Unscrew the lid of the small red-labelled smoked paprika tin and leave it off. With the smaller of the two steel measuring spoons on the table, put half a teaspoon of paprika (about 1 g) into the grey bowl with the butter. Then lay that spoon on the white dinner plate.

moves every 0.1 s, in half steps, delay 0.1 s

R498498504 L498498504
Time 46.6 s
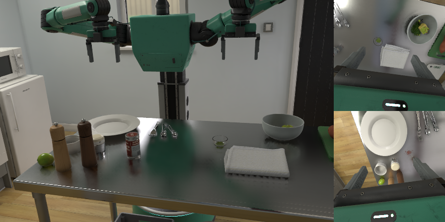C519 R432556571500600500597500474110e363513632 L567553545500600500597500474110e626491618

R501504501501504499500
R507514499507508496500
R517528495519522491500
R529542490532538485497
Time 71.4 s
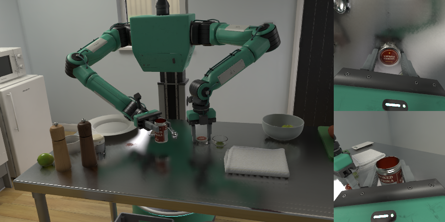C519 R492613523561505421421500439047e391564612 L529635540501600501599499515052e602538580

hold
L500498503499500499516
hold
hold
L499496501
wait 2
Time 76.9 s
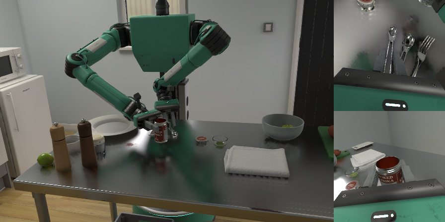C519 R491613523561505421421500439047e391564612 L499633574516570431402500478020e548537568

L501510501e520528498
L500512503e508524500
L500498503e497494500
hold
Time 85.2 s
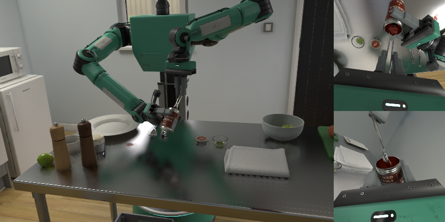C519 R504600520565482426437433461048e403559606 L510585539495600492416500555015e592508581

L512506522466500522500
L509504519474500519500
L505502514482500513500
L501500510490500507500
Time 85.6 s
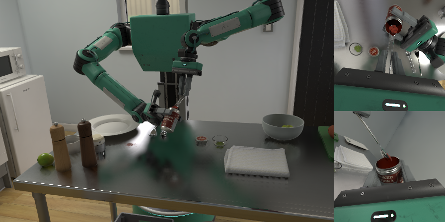C519 R504600520565482426437433461047e404560606 L512586542480593470416500555015e608511589

L500500506
hold
hold
hold
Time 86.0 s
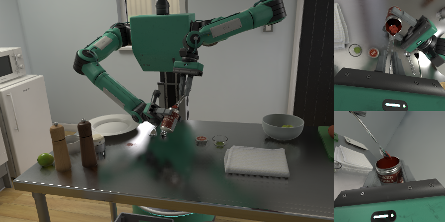C519 R503600520565482426437433461047e404560606 L513586543479593469416500555015e609512589

L498498504499500501500
L498496504
L504492504
L512486508500498500500e508492509
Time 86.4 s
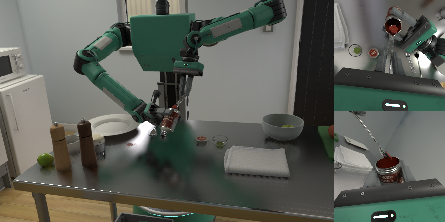C519 R504600520565482426437433461047e404560606 L513586543479592468416500555015e610512590

L535484512500490500500
L560484513499480499500
R494498503500502500500 L584494513499468499500
R486502499503504497500 L599504510497456500500
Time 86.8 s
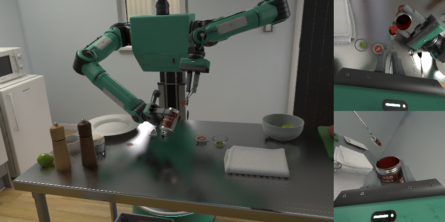C519 R503600520565482426437433461047e403560606 L525584545483592465410500543015e619513597

R465508491513514491500 L603514512497448500500
R443514484525526483500e480516510 L603520512496446501500
R422522482534538475500e472520514 L603524512494446500500e553548546
R412524480540546467500e474526516 L603526512494444500500e547548546
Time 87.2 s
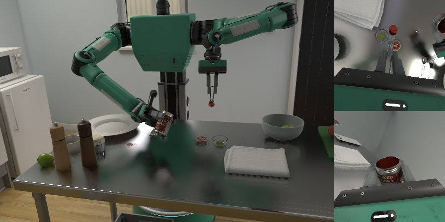C519 R495603517553487416426444462048e400561607 L544587547495591459401499511015e628518605

R408528478539550459500e482532516 L603530512493444498500e540540544
R408530478536552456500 L601530513493446498500e537542544
R410534481532550455500 L601532516492446497500e535546544
R416538485526544457500 L600534518493446495500
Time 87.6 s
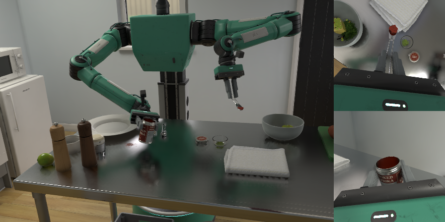C519 R474610512514504401403481485048e395569612 L568595549514589456406499467015e640530618

R428538487519534467500 L601534519492446494500
R445534490510522478500 L598534522492448494500
R463530495505512487500 L592534524492454500500
R484524501 L582532522491462511500
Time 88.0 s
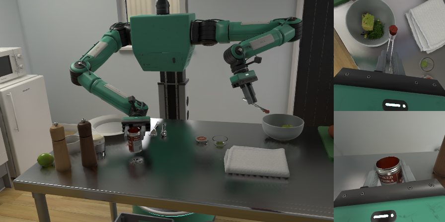C519 R463618509498513401400499502048e394574614 L587602553531586460422499437015e644535626

R496514501 L567524515487472533500
R500508503 L552516507482480554500
L535506500477484572500
L523500495475484582500e515550630
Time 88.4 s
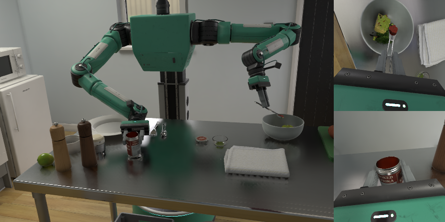C519 R462621509498513401400500503048e395576615 L601607555508588454443466425015e652545654

L517494492476478587500e506552616
L513490494479472587500e497554598
L512488495477466585500e490554587
L511490498475460582500e483560580
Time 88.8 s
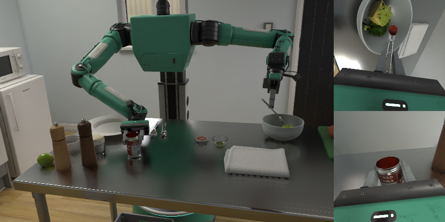C519 R462621509498513401400500502048e394577615 L604606553467571437492432428015e652557676

L510492502474456578500e475570577
L508494503471454572500e467580571
R497498503 L507496505473456560500e465576556
L505498506477464546500e462574545
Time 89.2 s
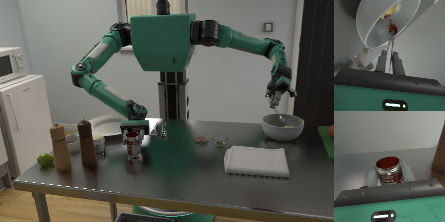C519 R462621509498513401400500502047e394577615 L607605553463536414550430449015e645572691

L501496504484478530500e469558525
L498496504492490515500
hold
hold
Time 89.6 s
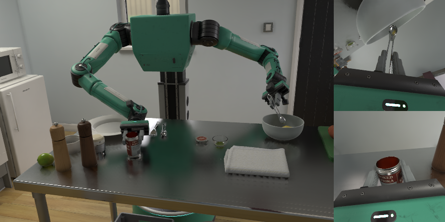C519 R461621509498513401400500502047e394577615 L607605554468525408564435460015e641580695

hold
hold
hold
R500496503
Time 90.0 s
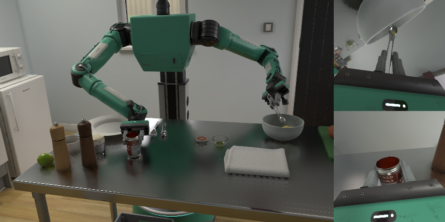C519 R461621509498513401400500502047e394577615 L607605554468525409564435460015e641579695

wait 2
R500498503
hold
L497496503
L490488501500502500500
R497500503500500500540 L477478499500506497500
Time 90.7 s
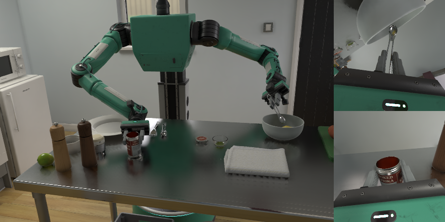C519 R462621509498513401400500502047e395577615 L607605554468525409564435460015e641579695

R497500503500500500540 L452460500505516490500e523464471
R499500501500500500540 L425446501508526485500e528454456
R500500503500500500521 L399444502512540478500e533448435
L382452507514554471500e533444414
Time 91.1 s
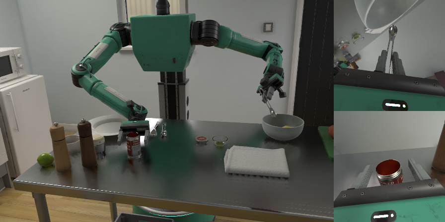C519 R462621509498513401400500502089e395577615 L593595553455534417548431446015e647570687

L372466514513564464500e531432391
L367478518509568459500e529400371
R498496513 L364492523505570458500e516398356
R497492527 L363500524502570458500e498412346
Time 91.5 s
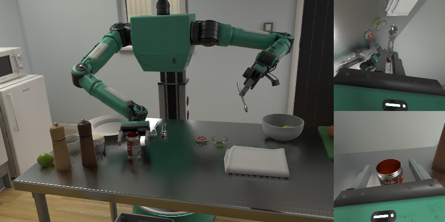C519 R462622510498513401400500502090e394577615 L565591556435556448497430429015e653552662

R498490548 L370508526495570459500e479426346
R496484561 L371514528489570458500e462430342
R483478564 L373516526484570461500e444432340
R460472558 L374520525479568462500e428440344
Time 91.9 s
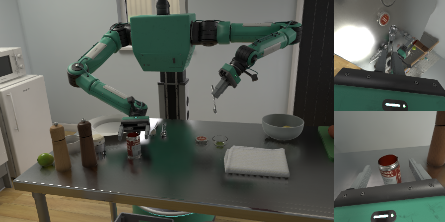C519 R461619519498513401400500502090e390576617 L542594560435572474449434445015e649540638

R434464546 L376524524473570465500e411446348
R413458535 L376526524469570469500e399452359
R402456529 L378528524466568474500e390460373
R401456528 L378530524464568478500e382468385
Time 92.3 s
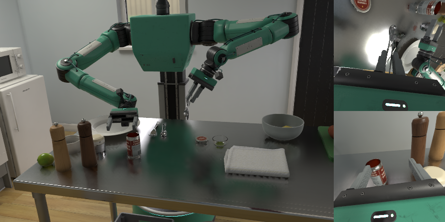C519 R447612528498513401400500502090e375571624 L516599564446583489417445492015e632529606

R400454526 L378530524461568484500e375478398
R400456526 L378532524460568488500e370488410
R400454526 L378532524456568494500e372498424
R400456526 L377534525456570499500e374508436
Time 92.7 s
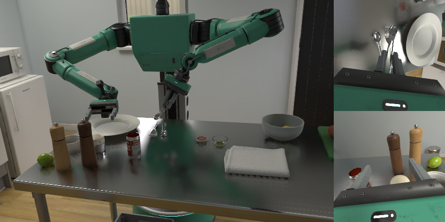C519 R426604533498513401400500502090e359563636 L490607568451587491421461547015e606523584

R400456526 L376534526456570505500e379520447
R401456525 L377534528458568511500e389528458
R407458525 L378536532460566515500
R414458524 L379536534464564519500
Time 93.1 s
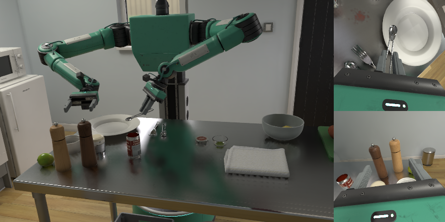C519 R402594538497513401400500503090e344552655 L461615574442581491463483592015e575528571

R437470520 L385536537469556520500
R458480511e486482529 L392538539476546519500
R483490505 L413538533485532513500
L439538523490520509500
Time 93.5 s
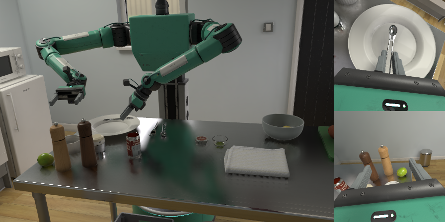C519 R392589541498513401400500502090e340549663 L438624582431573500498498600015e555538568

L470530511
L493520507500502503500
L503508503
hold
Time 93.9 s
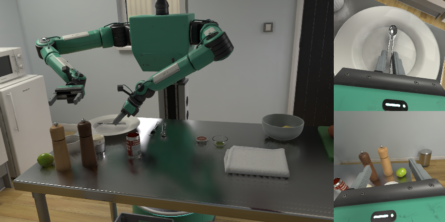C519 R392589541497513401400500503090e340549664 L433628584430571502502500600015e551543568

R501498501
hold
L503498500
hold
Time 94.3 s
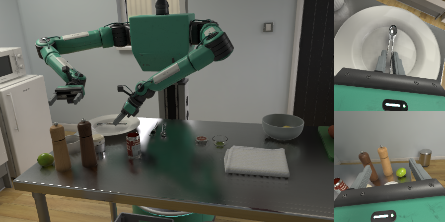C519 R392589541497513401400500503090e340549664 L433628583430571501502500600015e551543568

L506498500
R507498502 L507498499
hold
R506498500
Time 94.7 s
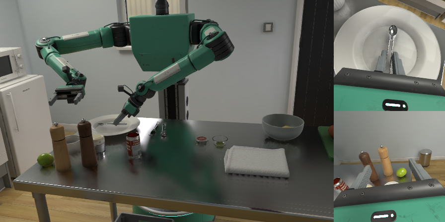C519 R392589541498513401400500503090e340549663 L434628583430571501502500600015e552543568

hold
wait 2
L504502502
L504506502
L504508502
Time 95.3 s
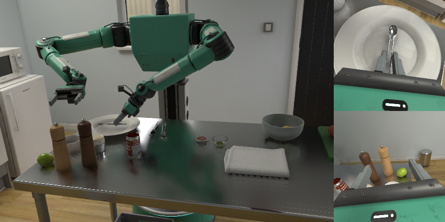C519 R392590541497513401400500503090e340549663 L434629583430571501502500600015e552543568

L501510501
L501510501
L503510503
L503510503
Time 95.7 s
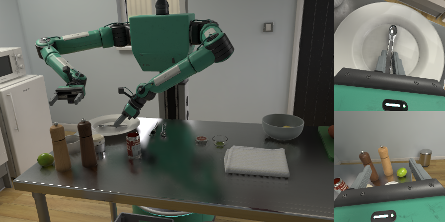C519 R392590541497513401400500503090e340549663 L434631583430571501502500600015e552545568

L503510503
L501510501
L501498501
hold
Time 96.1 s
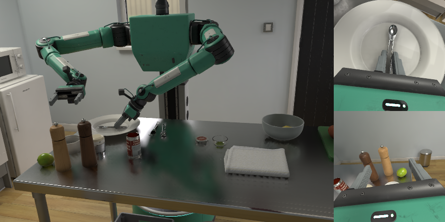C519 R392589541497513401400500503090e340549663 L434632583429571501502500600015e552547568

L501498501
hold
L504498502
hold
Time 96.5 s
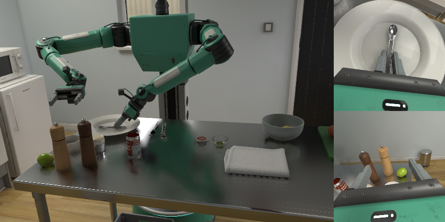C519 R392590541497513401400500503090e340549663 L434632583430571501502500600015e552546568

L503498503500500500515
hold
hold
hold
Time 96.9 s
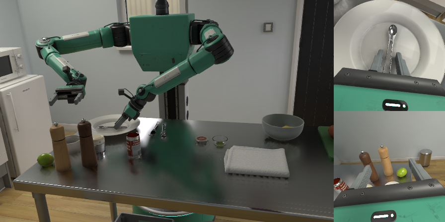C519 R392589541497513401400500503090e340549663 L434632583430571501502500600030e552546568

L503496500
L503486500
L503470503
L503442503
L503418503
